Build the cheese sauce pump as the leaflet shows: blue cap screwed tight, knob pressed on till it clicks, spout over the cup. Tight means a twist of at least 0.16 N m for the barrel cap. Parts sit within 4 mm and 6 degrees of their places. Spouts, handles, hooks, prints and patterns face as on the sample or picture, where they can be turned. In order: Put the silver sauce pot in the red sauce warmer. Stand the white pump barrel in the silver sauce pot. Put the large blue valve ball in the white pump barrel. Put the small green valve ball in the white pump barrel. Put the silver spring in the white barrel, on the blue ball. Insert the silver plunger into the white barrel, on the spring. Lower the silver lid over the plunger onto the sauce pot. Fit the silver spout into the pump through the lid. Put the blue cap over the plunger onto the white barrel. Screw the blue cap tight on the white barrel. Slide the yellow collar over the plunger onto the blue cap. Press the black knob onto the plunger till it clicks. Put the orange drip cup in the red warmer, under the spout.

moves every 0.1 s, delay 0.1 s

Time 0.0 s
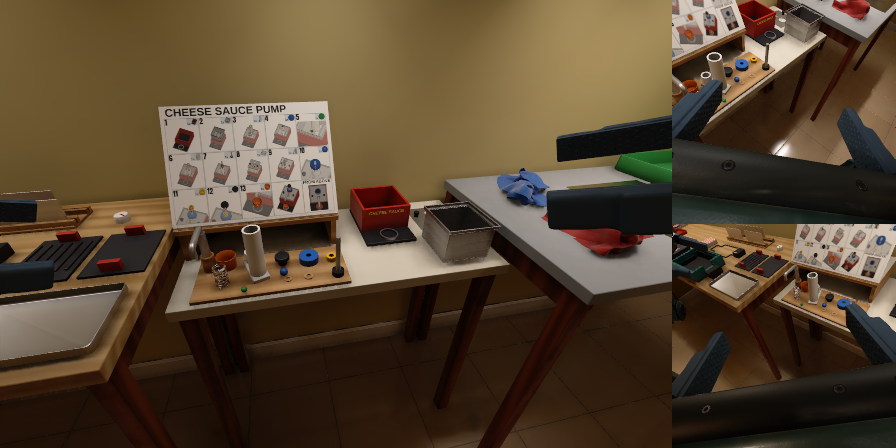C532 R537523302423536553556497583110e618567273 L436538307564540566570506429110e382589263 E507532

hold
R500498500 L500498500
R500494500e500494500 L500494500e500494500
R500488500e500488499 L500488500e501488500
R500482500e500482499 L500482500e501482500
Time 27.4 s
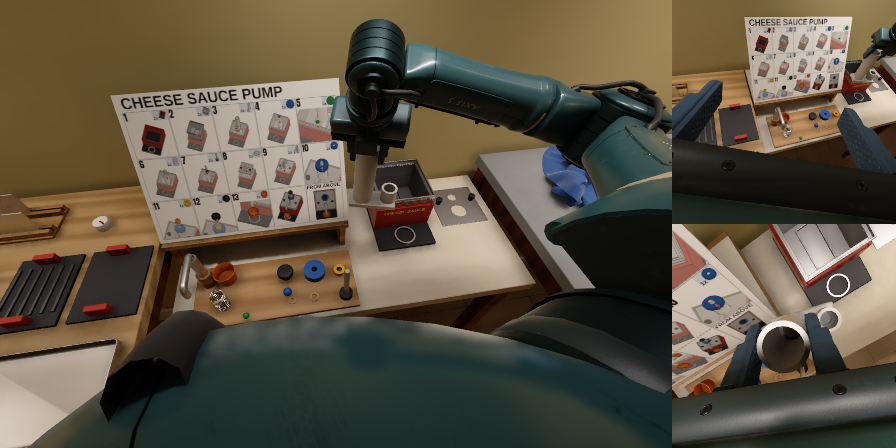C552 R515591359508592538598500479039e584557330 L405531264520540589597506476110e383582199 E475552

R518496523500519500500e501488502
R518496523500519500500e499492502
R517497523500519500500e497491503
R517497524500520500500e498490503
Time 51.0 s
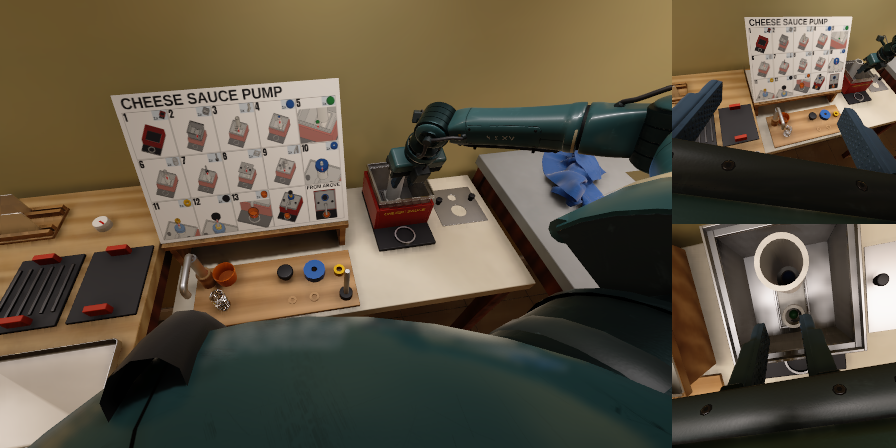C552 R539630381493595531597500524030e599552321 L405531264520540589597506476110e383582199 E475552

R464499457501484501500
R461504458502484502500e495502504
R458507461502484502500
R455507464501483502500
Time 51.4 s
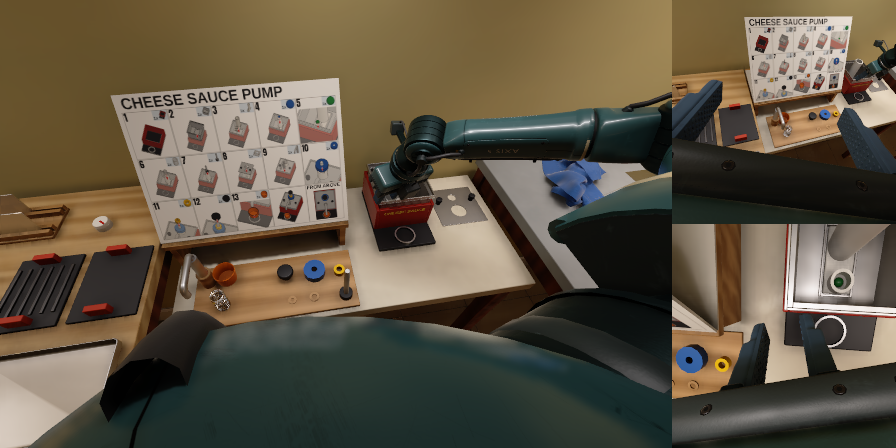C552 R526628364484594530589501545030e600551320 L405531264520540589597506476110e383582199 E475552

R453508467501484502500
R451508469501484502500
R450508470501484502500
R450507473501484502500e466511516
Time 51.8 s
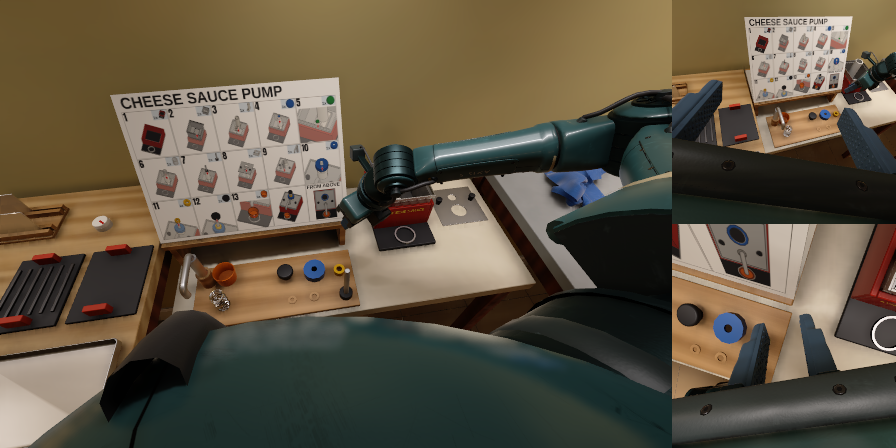C552 R506631350474593527576502565030e591556326 L405531264520540589597506476110e383582199 E475552

R449507474502484502500
R448507475502483502500
R449508475501484502500
R449508475501484502500
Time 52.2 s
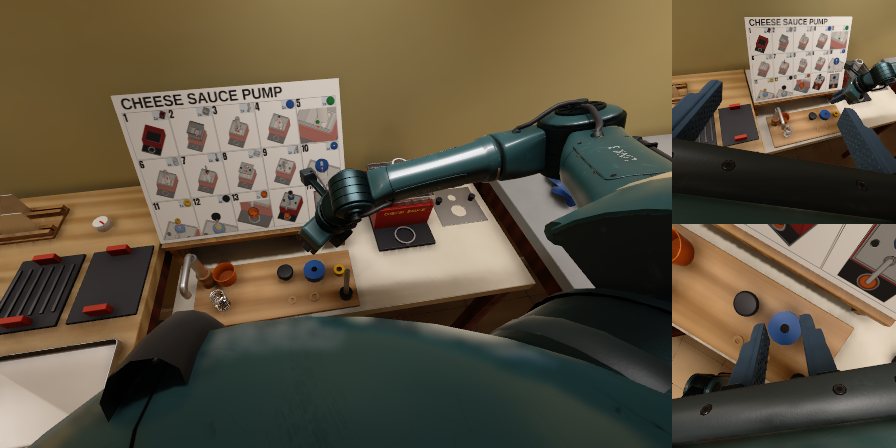C552 R485634339466591522559502581030e576562332 L405532264520540589597506476110e383582199 E475552

R448507475502484502500e454509507
R448507477502484502500
R447507477502484502500
R449507476501484502500
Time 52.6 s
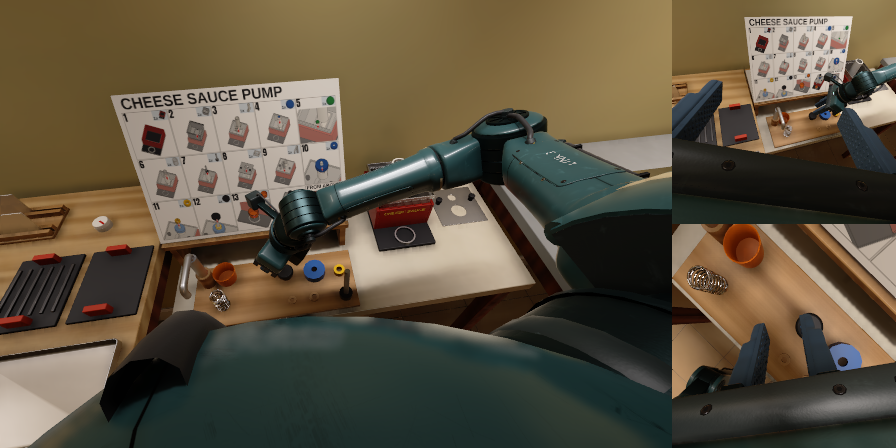C552 R463637329459590516539501592030e557567335 L405532264520540589597506476110e383582199 E475552

R451506477501484502500
R454506479501486502500
R464505483501489502500e466502494
R476503488501492501500
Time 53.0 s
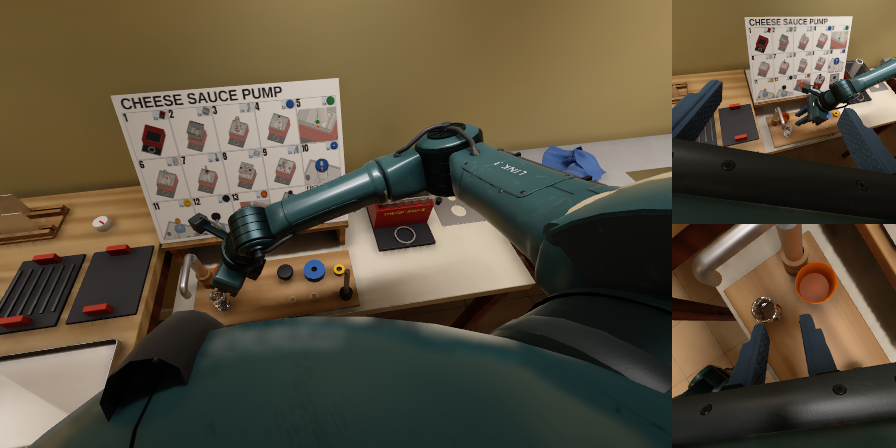C552 R443640319455589507517500599030e538571332 L405531264520540589597506476110e383582199 E475552

R488501495
hold
hold
hold
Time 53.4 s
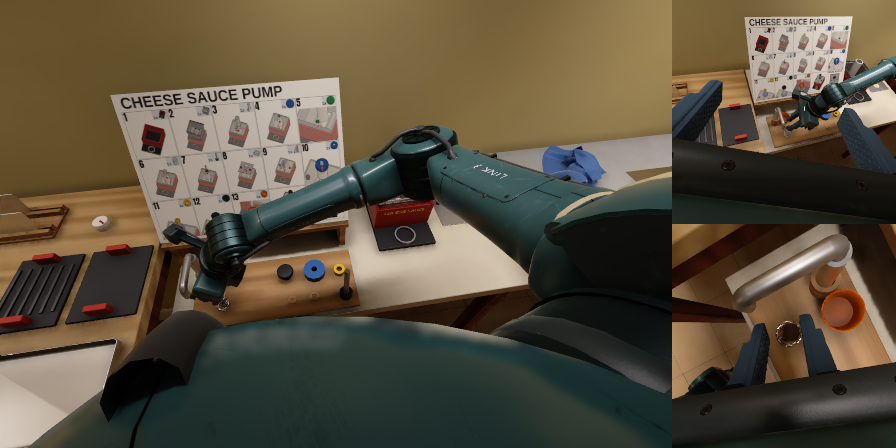C552 R436641316453588505510499600030e531570331 L405531264520540589597506476110e383582199 E475552

R500503500500500500515
R501507500
R501509500
R501509500
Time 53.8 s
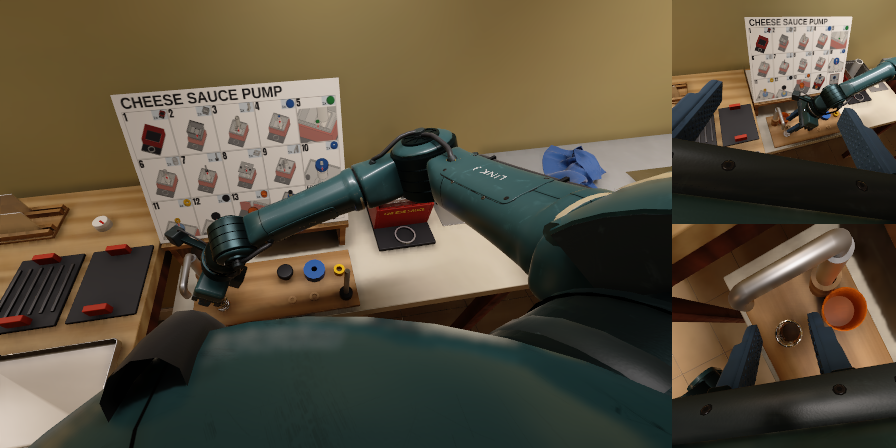C552 R436643316453588505510500600045e532571331 L405531264520540589597506476110e383582199 E475552

R500513500
R501518500
R501520500
R500517500
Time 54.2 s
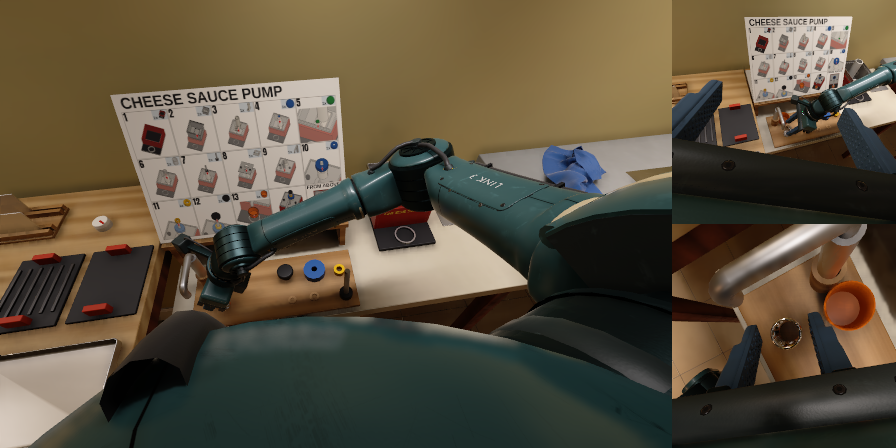C552 R437649316453588505510500600045e531574329 L405531264520540589597506476110e383582199 E475552

R500510501
hold
hold
R500500500
R500500500500500500477
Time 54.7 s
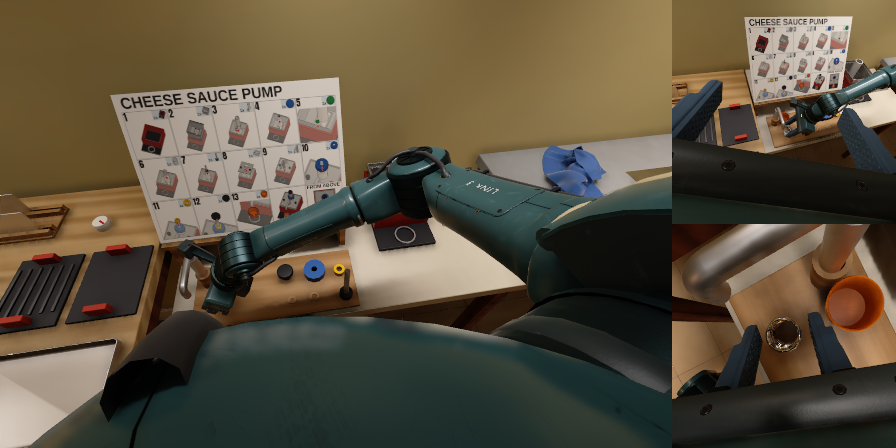C552 R437652316453588505510500600045e531576328 L405531264520540589597506476110e383582199 E475552

hold
hold
hold
hold
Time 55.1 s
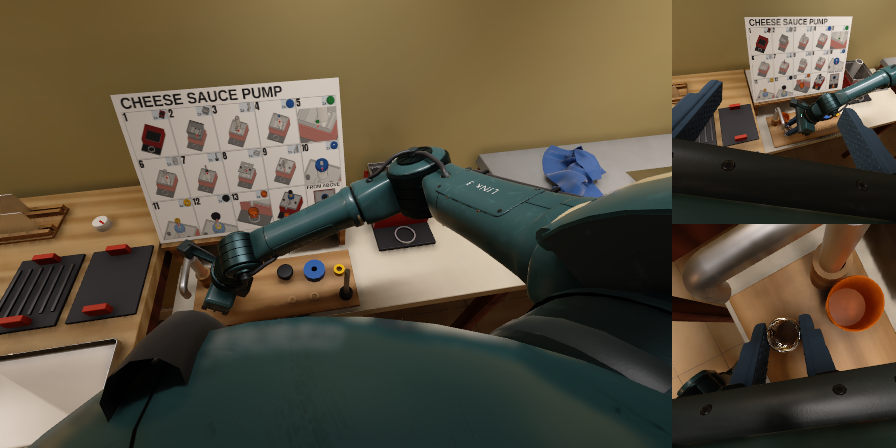C552 R437653316453588505510500600029e531576328 L405531264520540589597506476110e383582199 E475552

hold
R500498500
R500490500500501500490
R502480501500503500500
R510469503500506500500
R519463505500509500500e520482513
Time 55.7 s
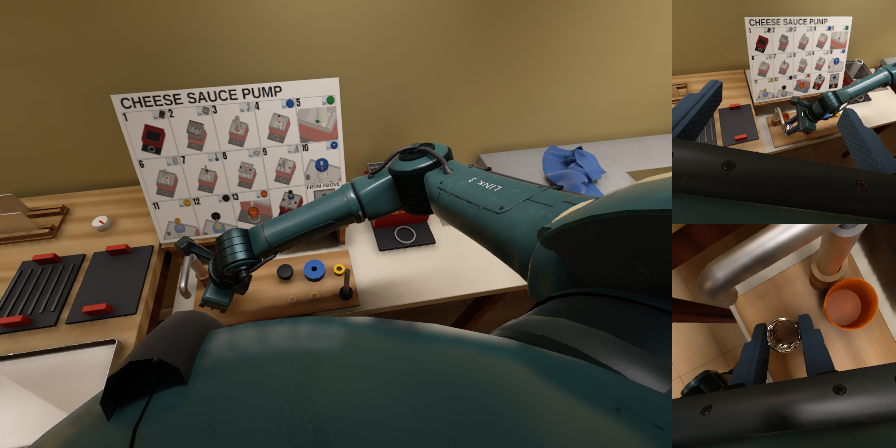C552 R437648316453588506511499599028e532575329 L405531264520540589597506476110e383582199 E475552

R530463509500510500500
R539468511500511500500
R546476513499511500500
R548481514500511499500
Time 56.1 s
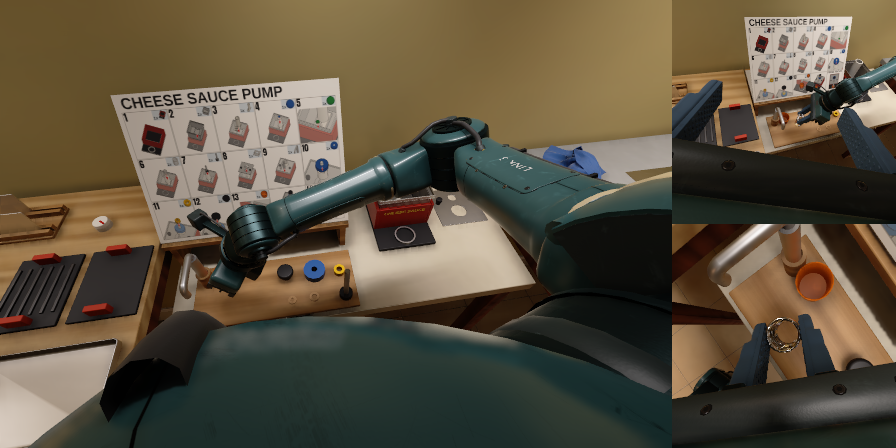C552 R449634320454588513525499597028e544568334 L405531264520540589597506476110e383582199 E475552

R550485515500511499500e547486502
R551487516500511499500
R550489520500511500500
R548490523500511500500
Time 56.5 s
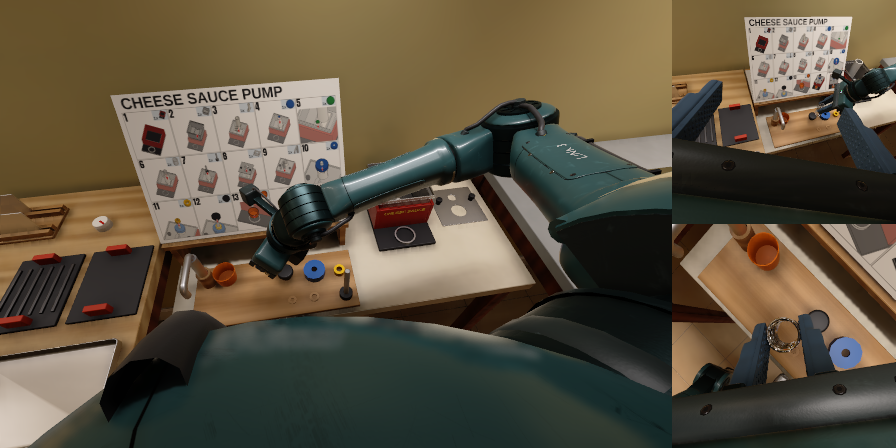C552 R469627326457588519541500591028e564563335 L405531264520540589597506476110e383582199 E475552

R547490526500511499500
R545490529500511499500e542483487
R543489533500511500500e538480486
R541489534500511500500
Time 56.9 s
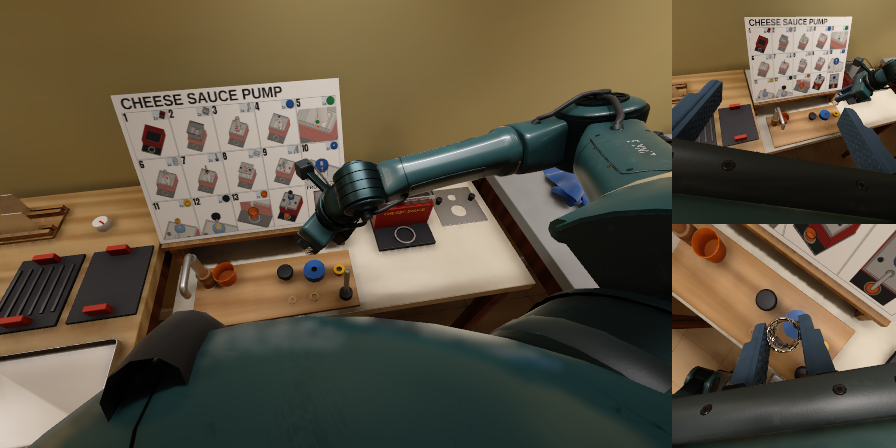C552 R489622336461588526555499584028e583557330 L405531264520540589597506476110e383582199 E475552

R540490536500511500500
R538490538500511500500
R537490541500511500500
R535491542500511499500
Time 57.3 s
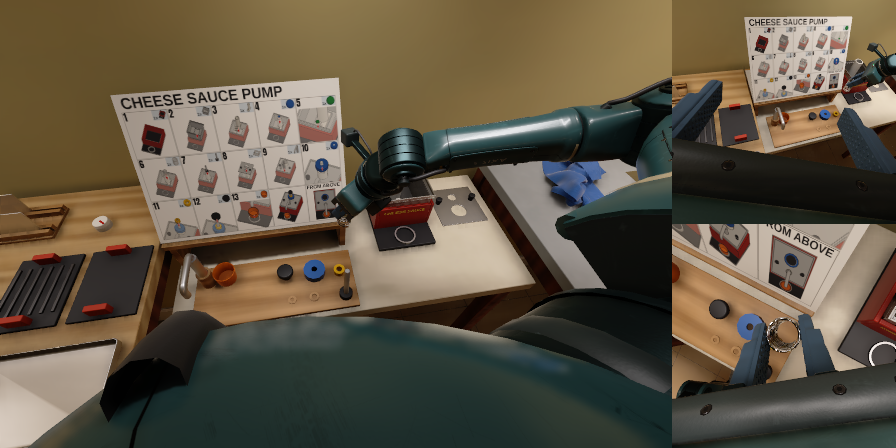C552 R505618352466588532567500574028e596551323 L405531264520540589597506476110e383582199 E475552

R533491543500511499500
R533491543500511500500
R533492543500511500500e506491496
R532493543500511500500
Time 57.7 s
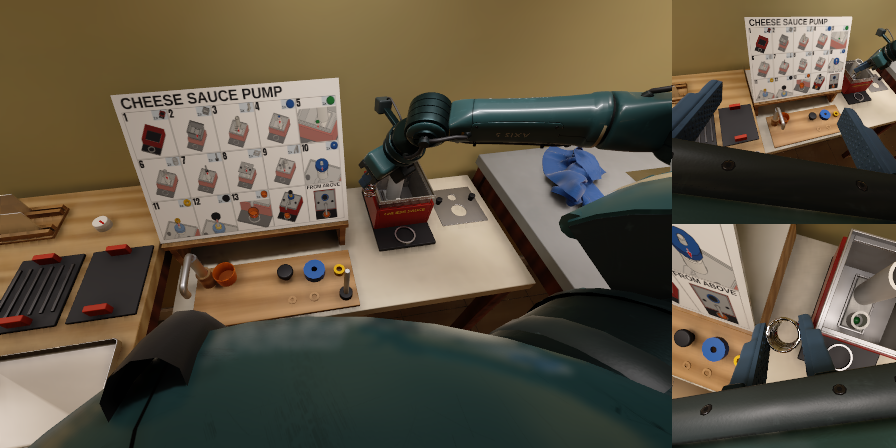C552 R520614369472589536578500562028e602548319 L405531264520540589597506476110e383582199 E475552

R532493543501511500500
R532496542500511500500
R529500537500510500500
R523504530500508500500
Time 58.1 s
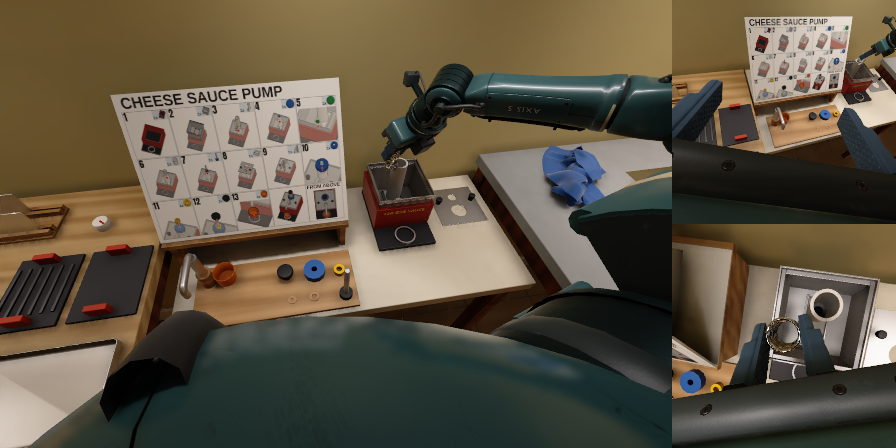C552 R533612387478589540587500549028e602546319 L405531264520540589597506476110e383582199 E475552

R514509518501505499500
R506512508501503499500
hold
R500503500
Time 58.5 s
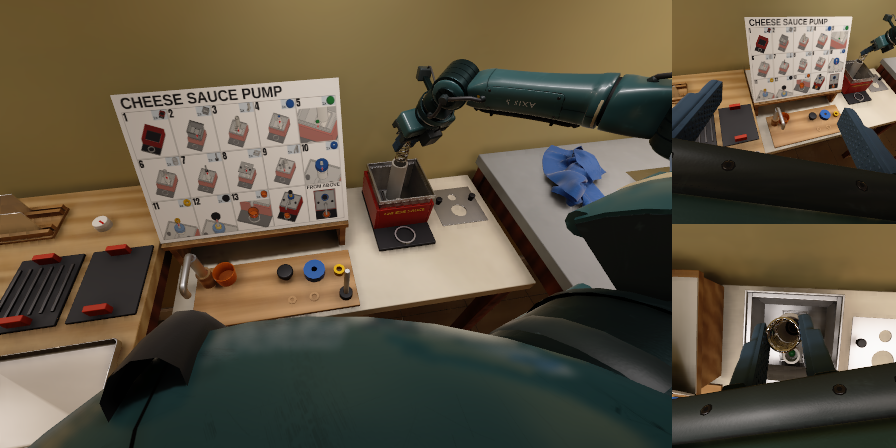C552 R540615396482589542591499542028e601547321 L405531264520540589597506476110e383582199 E475552

hold
R500500500
R500500500
R500501501499500501500
R500503501499500502500
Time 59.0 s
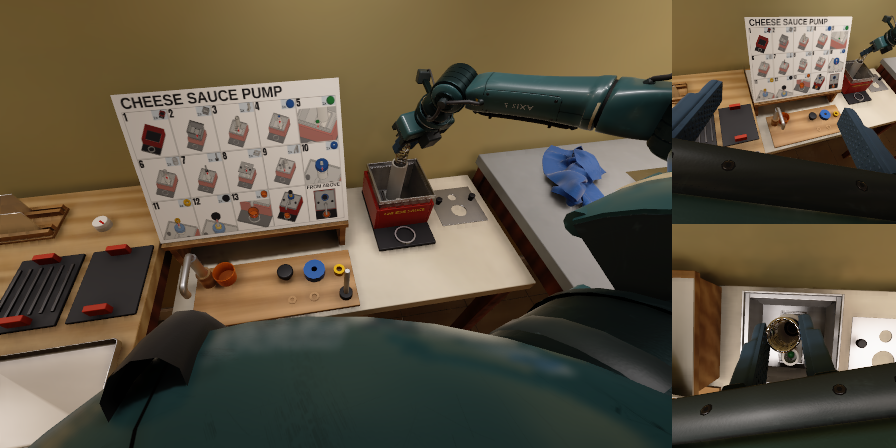C552 R540616396482589543591499541028e600547321 L405531264520540589597506476110e383582199 E475552

R500504501
R500504500500500501500
R499505500
R500506500
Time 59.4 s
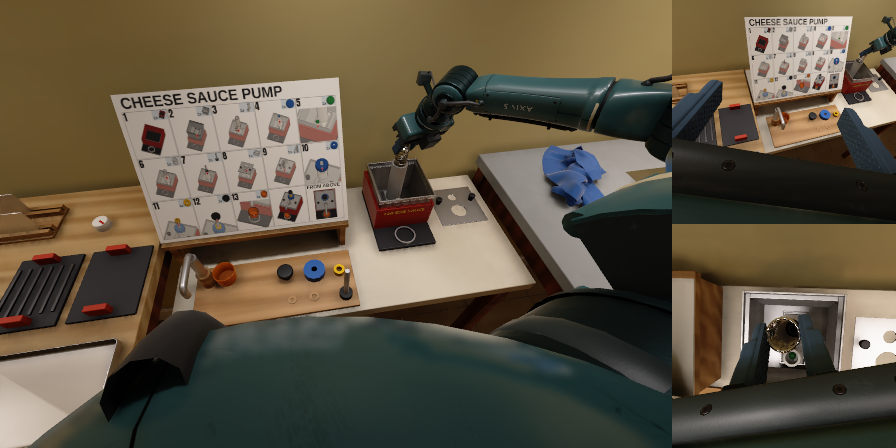C552 R540617396480589542591501541028e600548321 L405531264520540589597506476110e383582199 E475552

R500506500
R500505500
R500505500
R500506500
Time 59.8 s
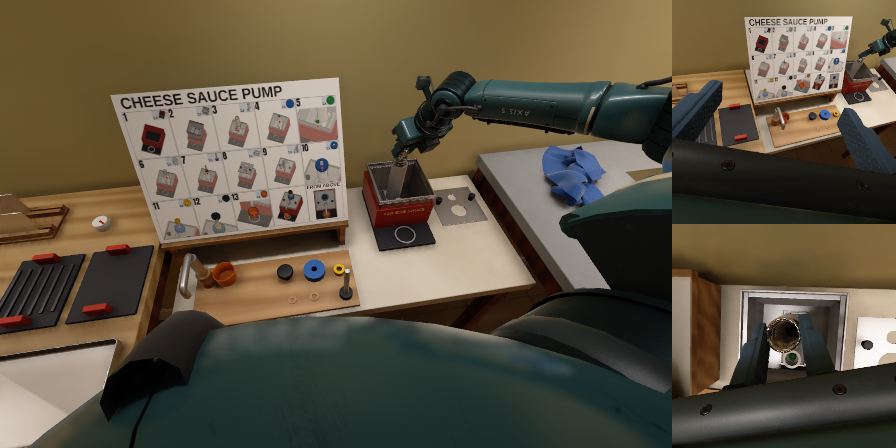C552 R540619396480589542591501541028e600549321 L405531264520540589597506476110e383582199 E475552

R500506500
R500505500
R500505500
R500506500
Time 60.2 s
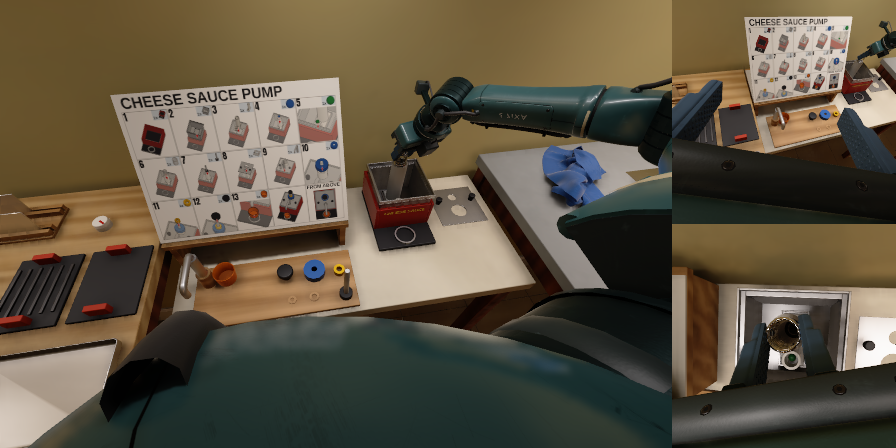C552 R540622396480589542591501541028e599549321 L405531264520540589597506476110e383582199 E475552

R500506500
R500505500
R500503500
hold
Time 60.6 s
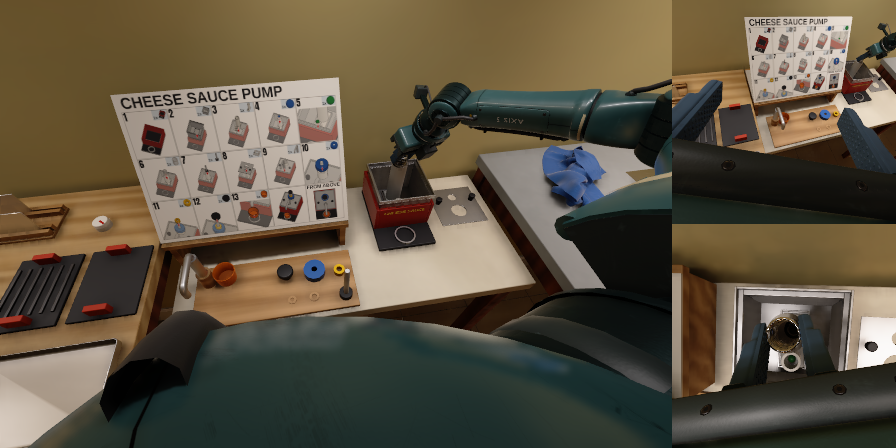C552 R540624396480589542591501541028e599550322 L405531264520540589597506476110e383582199 E475552

hold
hold
R500499500500500500514
R500497500
R500490499
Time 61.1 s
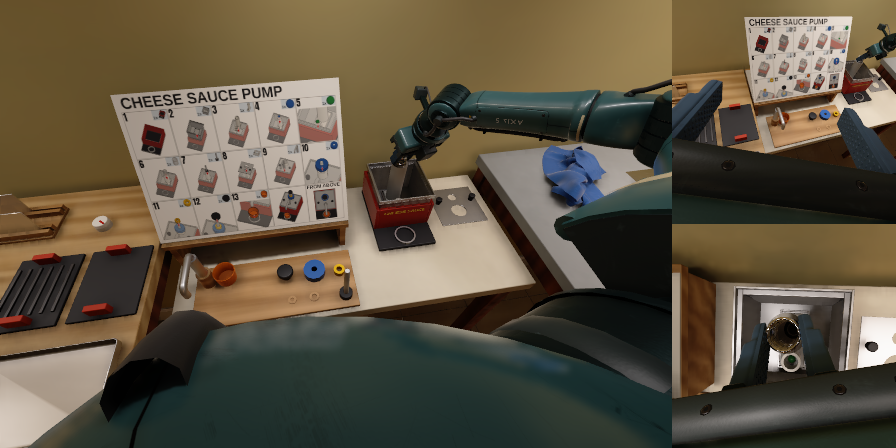C552 R540624396480589542591501541029e599550322 L405531264520540589597506476110e383582199 E475552

R499484497500501500500
R494482486500502500500
R487485473499503500500
R481492460498504499500
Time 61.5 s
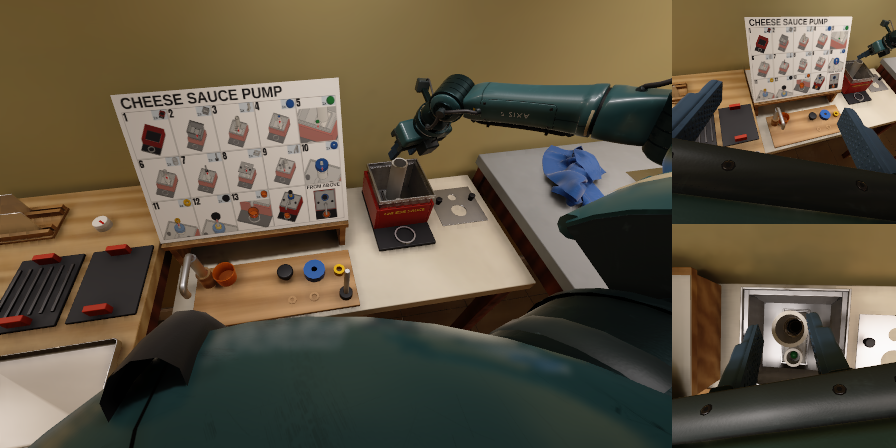C552 R539620395481589542592501540042e601549320 L405531264520540589597506476110e383582199 E475552

R478499453498505499500
R477504451498505499500e501500499
R477507450498505499500e498501502
R476509450499505499500e494505505
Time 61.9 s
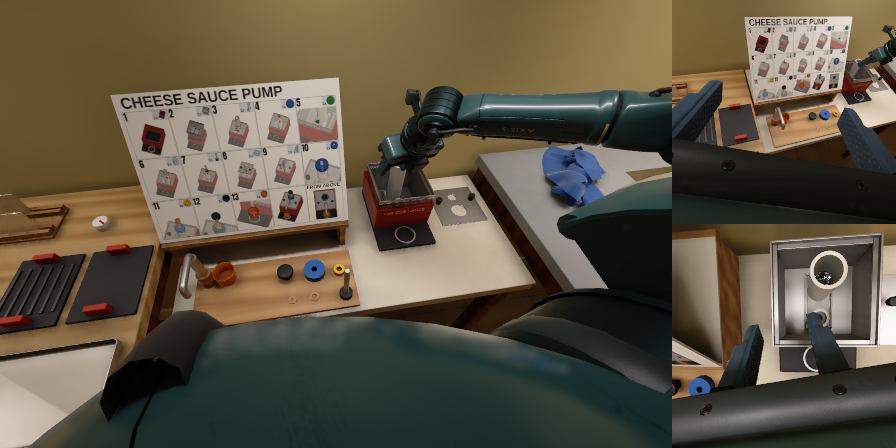C552 R531617379484590541594501535042e603548319 L405531264520540589597506476110e383582199 E475552

R476511450499505499500e490508508
R476511451498505500500
R477512451498505500500
R477512451498505499500
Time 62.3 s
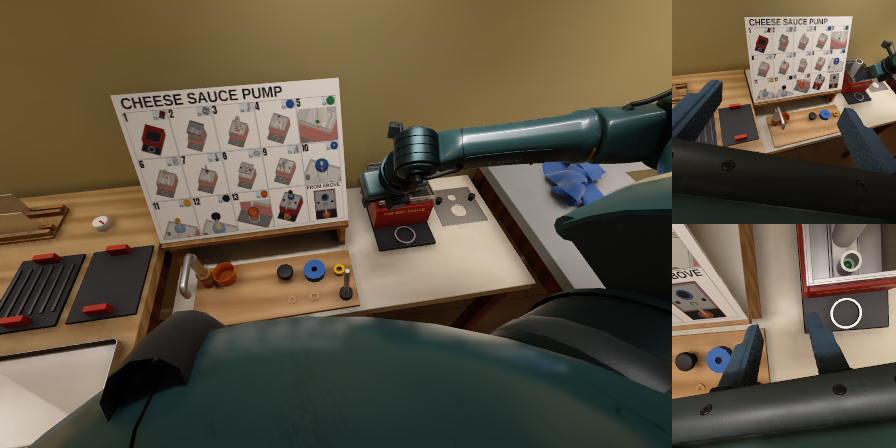C552 R520621355488590541596500527042e599551322 L405531264520540589597506476110e383582199 E475552

R477512451498505499500
R478512452498505499500
R480511456498504499500
R484509466499503500500
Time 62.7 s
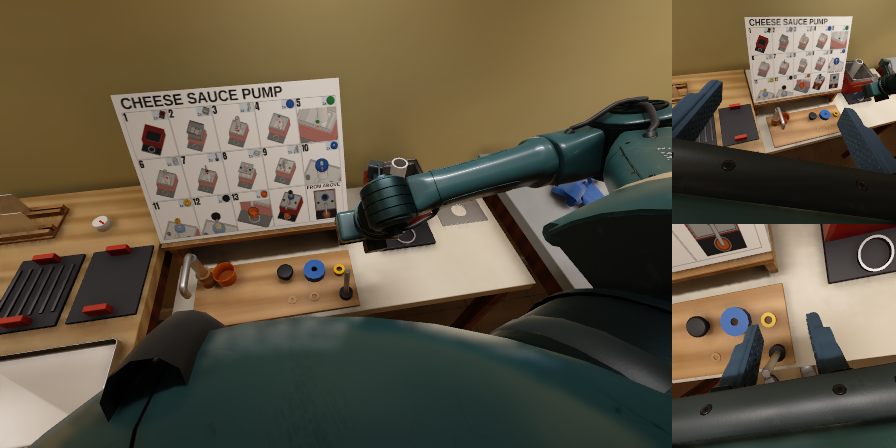C552 R511626335492591540598500520042e588560327 L405531264520540589597506476110e383582199 E475552

R489506476499502500500e479511506
R494503488
hold
R500500500
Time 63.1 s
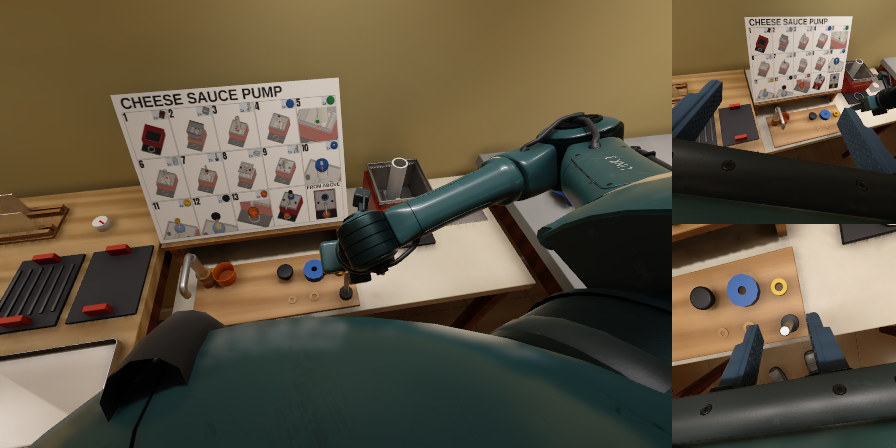C552 R506628324493592539599500517042e579565330 L405531264520540589597506476110e383582199 E475552

hold
R500501500500500500492
R500507500
R499514500
R499519500
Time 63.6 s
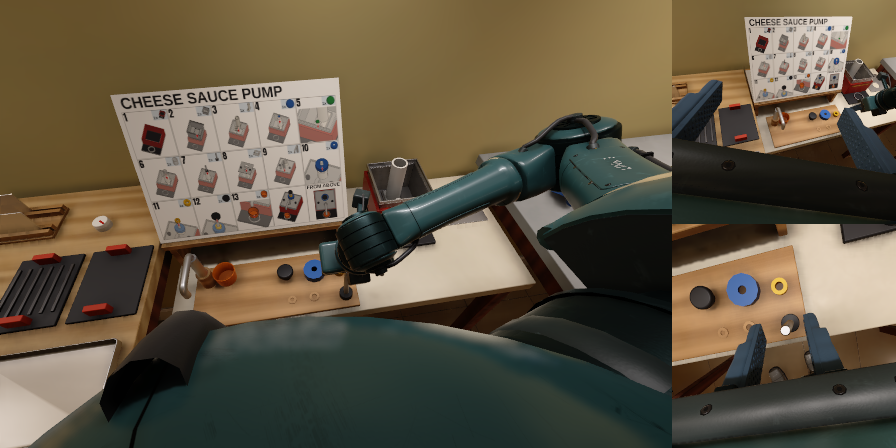C552 R506629324494592539599500517034e579566329 L405531264520540589597506476110e383582199 E475552

R500521500
R501519500
R500514500
R500508500
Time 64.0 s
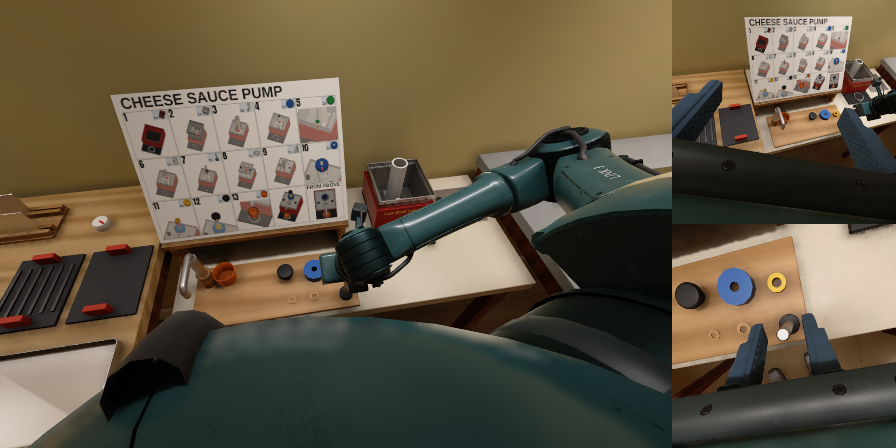C552 R506637324494592539599500517034e578569328 L405531264520540589597506476110e383582199 E475552

hold
hold
hold
R500499500500500500466
hold
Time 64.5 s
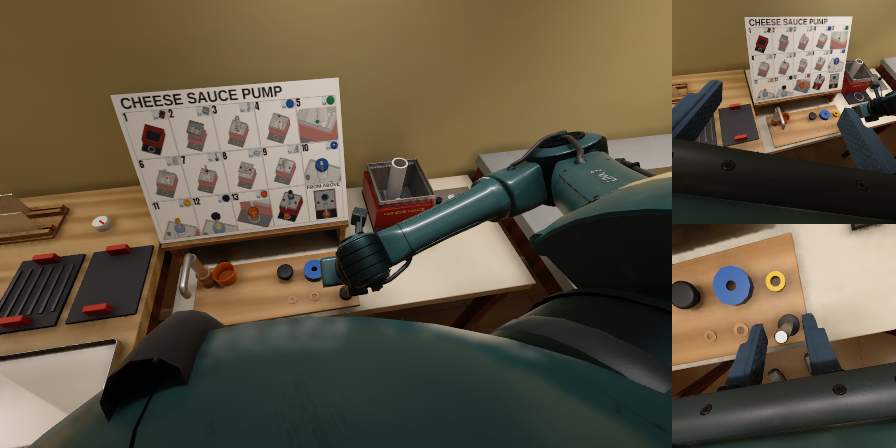C552 R506639324493592539599500517034e578570328 L405531264520540589597506476110e383582199 E475552

hold
hold
hold
hold
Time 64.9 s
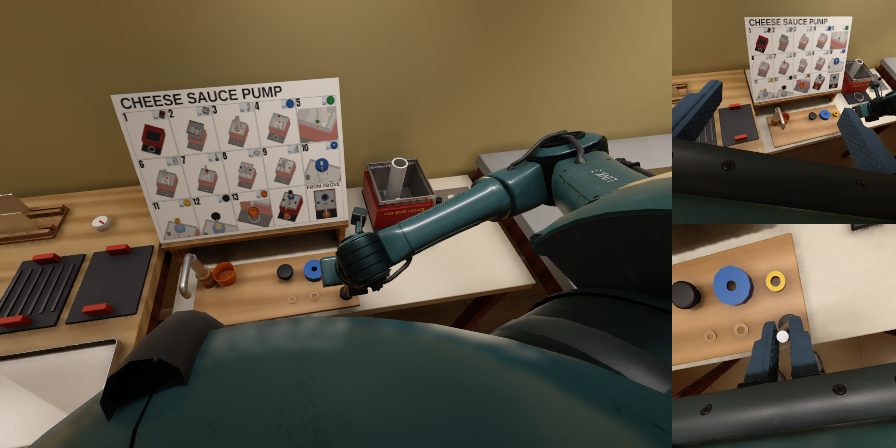C552 R506639324493592539599500517011e578570328 L405531264520540589597506476110e383582199 E475552

R500495501
R501486502
R504475510
R510468522
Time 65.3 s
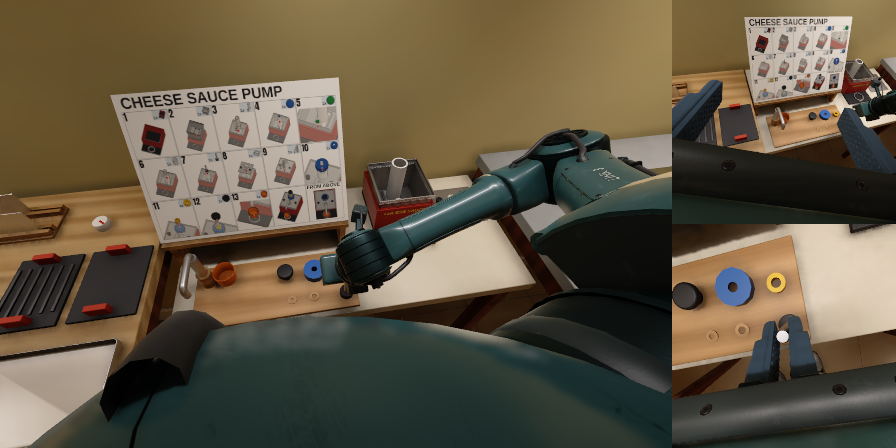C552 R506637324493592539599500517010e579569328 L405531264520540589597506476110e383582199 E475552

R516467532e525470498
R519468539499500500500e529467495
R520471542
R521474544
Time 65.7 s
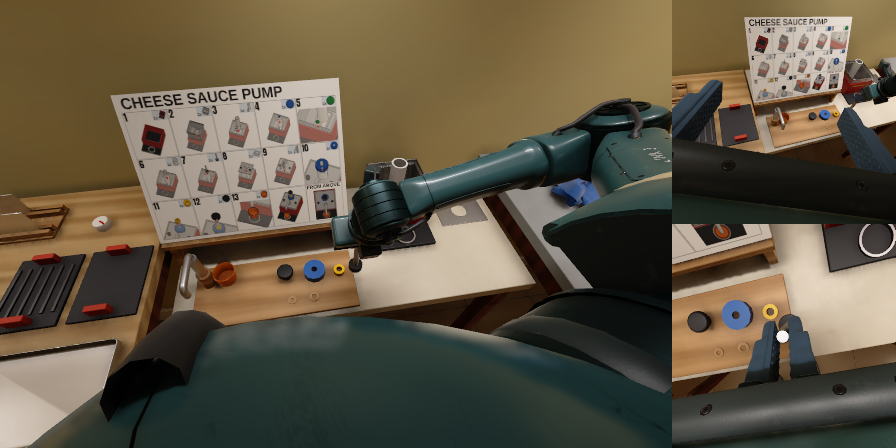C552 R512624336494592538599500517010e588558327 L405531264520540589597506476110e383582199 E475552

R521476546
R521477546
R522478546
R522479546
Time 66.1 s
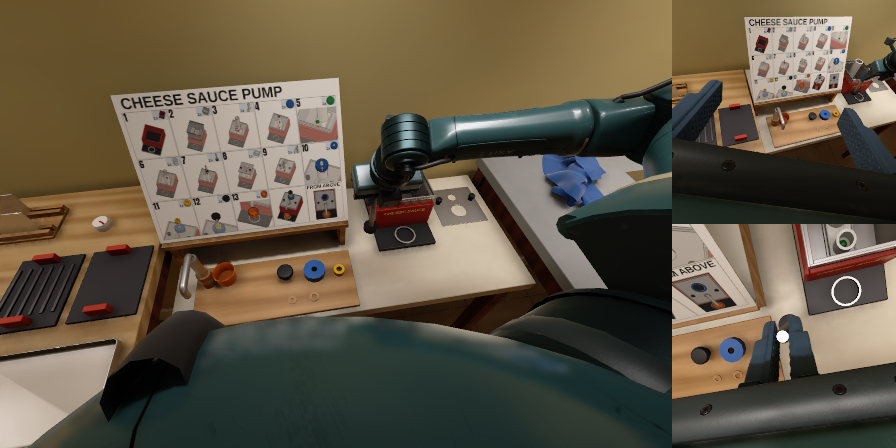C552 R520614355494592538599500517010e597550323 L405531264520540589597506476110e383582199 E475552

R522480546
R522480547
R522482546
R522483547e499492502
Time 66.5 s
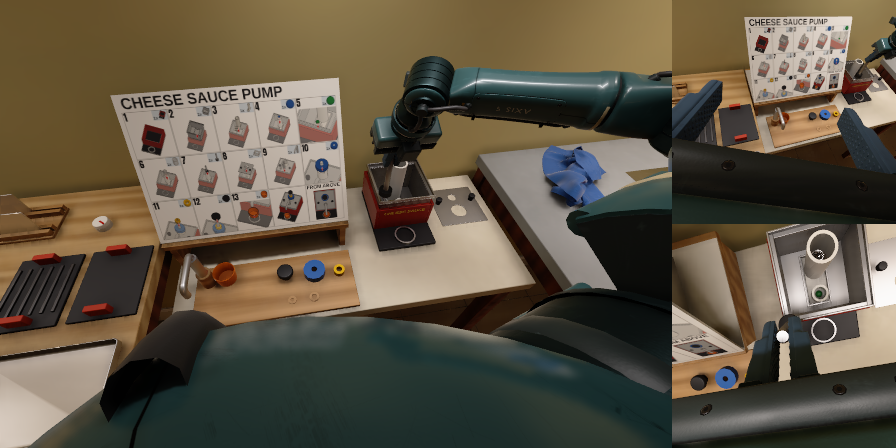C552 R530605375494592538599499517010e600546321 L405531264520540589597506476110e383582199 E475552

R521487543
R518491538
R512499526
R506507514
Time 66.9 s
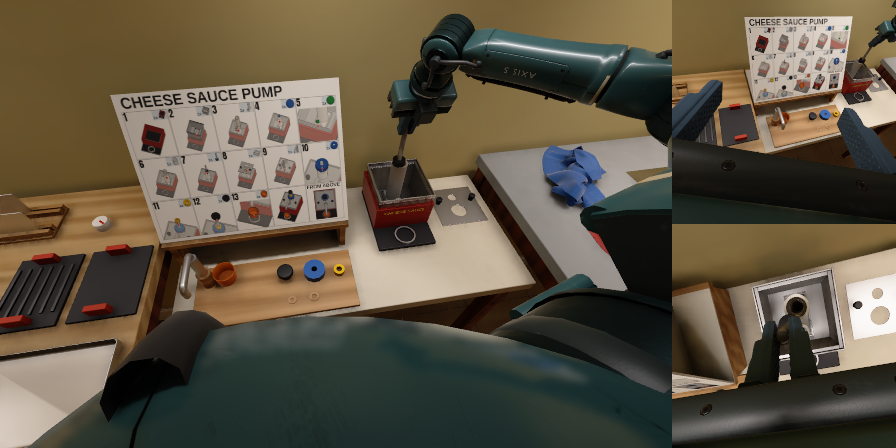C552 R538600393494593537599499517010e598544323 L405531264520540589597506476110e383582199 E475552

R502510504
hold
R500501500500500501500
hold
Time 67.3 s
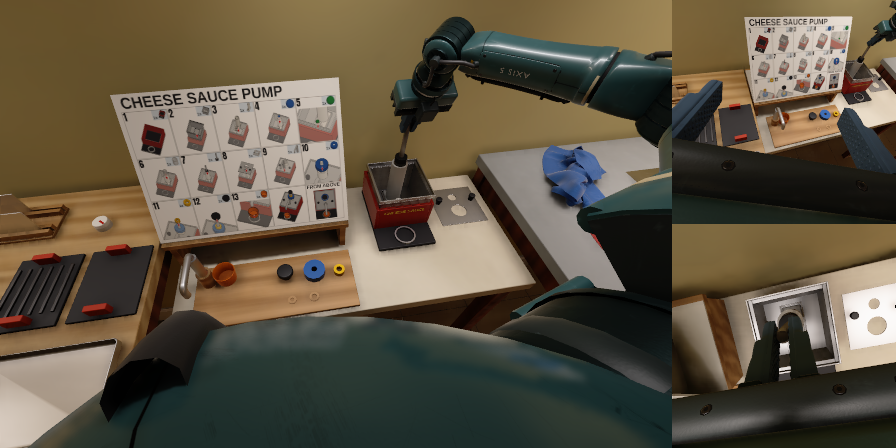C552 R540602396494592538599499517010e597545324 L405531264520540589597506476110e383582199 E475552

hold
R500501499
R500503499
R499505500
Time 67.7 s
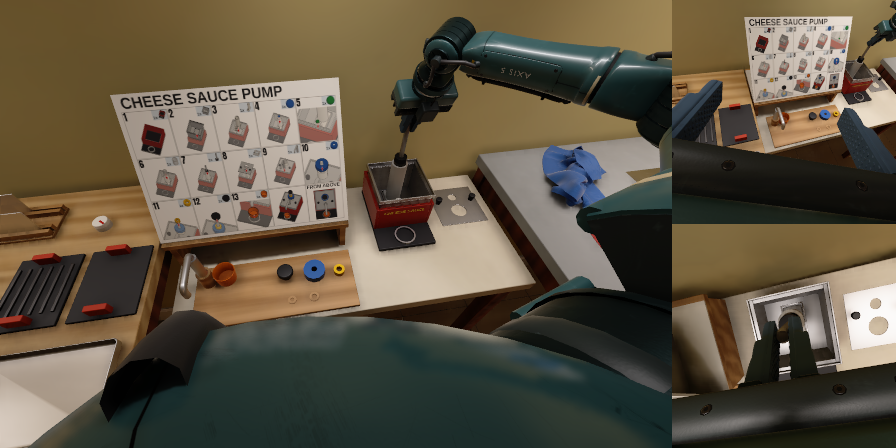C552 R540602396494592538599500517010e597545323 L405531264520540589597506476110e383582199 E475552

R499506500
R500506500
R500506500
R500508500
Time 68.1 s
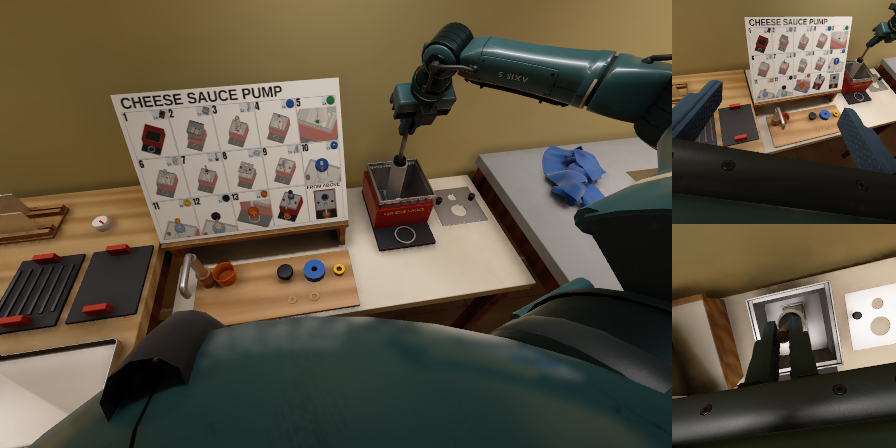C552 R540604396494592538599500517010e597545324 L405531264520540589597506476110e383582199 E475552

R500501501
hold
R500501500
R500500499
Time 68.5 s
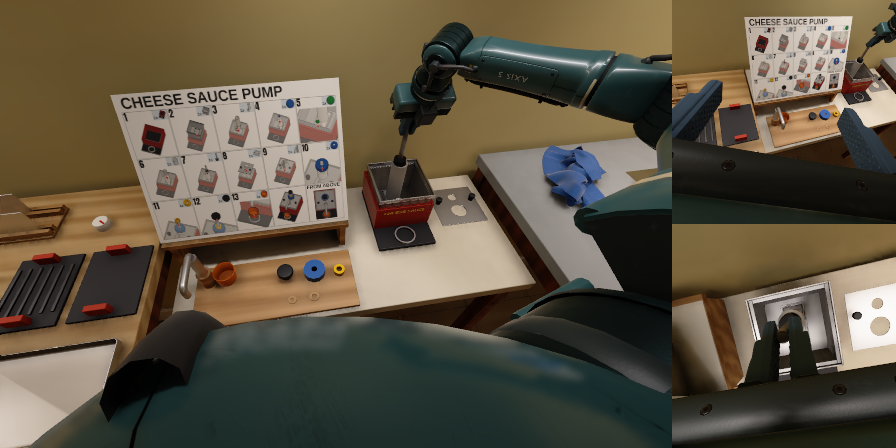C552 R540604396494592538599500517010e597546324 L405531264520540589597506476110e383582199 E475552

hold
hold
hold
R500500500
R500501500499500499500
